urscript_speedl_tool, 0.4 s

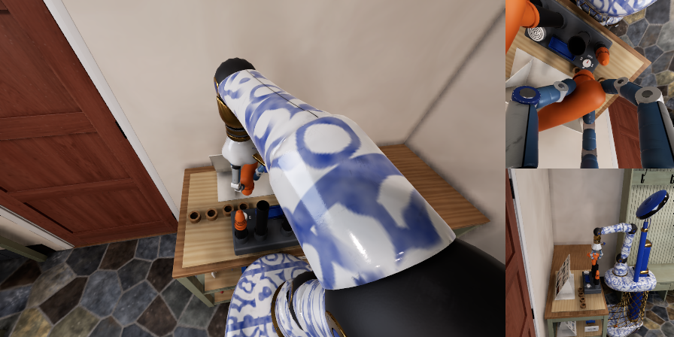R -21 379 323, 2 100 3, -98 3 -20, 38, tips 0 -29 146, 23 12 145, -24 13 145. Base. Camera 779, 0 73 69, 100 0 0

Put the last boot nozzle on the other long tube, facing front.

speedl(in_tool([0.060, -0.075, 0.005, -0.02, -0.01, -0.71]), a=5)
rq_move(213)
set_thumb([0.000, 0.000, 0.000])
set_index([0.003, -0.001, 0.002])
set_middle([0.000, 0.000, 0.000])
set_base([0.000, 0.000, 0.000])
